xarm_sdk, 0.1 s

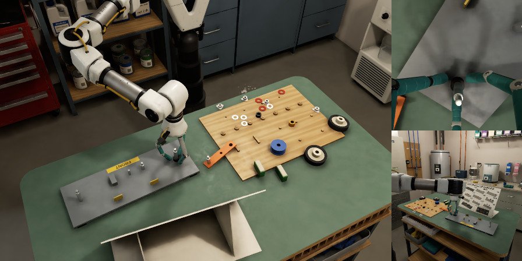R 551 -307 27, 0 -2 -100, -99 -14 1, 32, tips 0 -22 199, 19 11 200, -19 11 200. Base. Camera 1349 -593 1066, -62 28 -73, 44 90 -2
arm.set_servo_cartesian([550.8, -307.1, 27.5, 179.6, -0.9, -81.8])
arm.set_gripper_position(154)
arm.move_thumb(0.0, -22.2, 199.3)
arm.move_index(19.1, 11.4, 199.8)
arm.move_middle(-19.3, 11.0, 199.6)
base.move(0.0, 0.0, 0.0)

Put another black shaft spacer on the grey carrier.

arm.set_servo_cartesian([550.9, -307.2, 40.0, 179.6, -0.9, -81.8])
arm.set_gripper_position(153)
arm.move_thumb(0.0, -22.4, 199.3)
arm.move_index(19.2, 11.5, 199.8)
arm.move_middle(-19.3, 11.1, 199.5)
